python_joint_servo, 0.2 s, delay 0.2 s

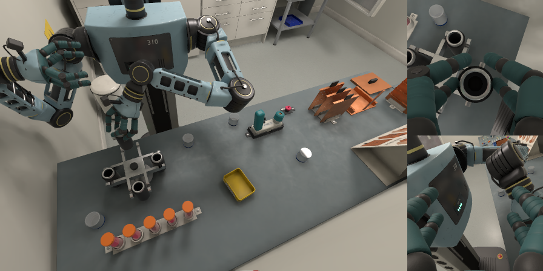R joints 14 30 35 140 -39 99 -92, 225 -175 1187, -18 97 -16, 95 13 -29, 85, tips 19 -51 131, 19 51 131, -19 51 131, -19 -51 131. L joints 72 15 -76 126 -129 79 -44, 344 -133 1004, 33 -57 -75, -87 -50 -1, 12, tips 19 17 128, 19 -11 126, -19 -28 131, -19 29 131. Torso joints 670. Base. Camera 770 40 1541, -54 16 -82, 23 97 4
right.servo_j([0.238, 0.519, 0.604, 2.441, -0.672, 1.720, -1.609])
right.gripper.move(0.085)
right.move_thumb(0.019, -0.051, 0.131)
right.move_index(0.019, 0.051, 0.131)
right.move_middle(-0.019, 0.051, 0.131)
right.move_ring(-0.019, -0.051, 0.131)
left.servo_j([1.264, 0.254, -1.323, 2.201, -2.247, 1.382, -0.767])
left.gripper.move(0.012)
left.move_thumb(0.019, 0.017, 0.128)
left.move_index(0.019, -0.011, 0.126)
left.move_middle(-0.019, -0.028, 0.131)
left.move_ring(-0.019, 0.029, 0.131)
torso.move(0.670)
base.move(0.000, 0.000, 0.000)

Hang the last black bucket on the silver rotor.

right.servo_j([0.236, 0.518, 0.605, 2.441, -0.672, 1.721, -1.610])
right.move_index(0.019, 0.050, 0.131)
right.move_middle(-0.019, 0.050, 0.131)
right.move_ring(-0.019, -0.050, 0.131)
left.servo_j([1.245, 0.269, -1.346, 2.206, -2.269, 1.356, -0.779])
left.move_thumb(0.019, 0.016, 0.128)
left.move_index(0.019, -0.012, 0.126)
left.move_middle(-0.019, -0.009, 0.125)
left.move_ring(-0.019, 0.010, 0.126)
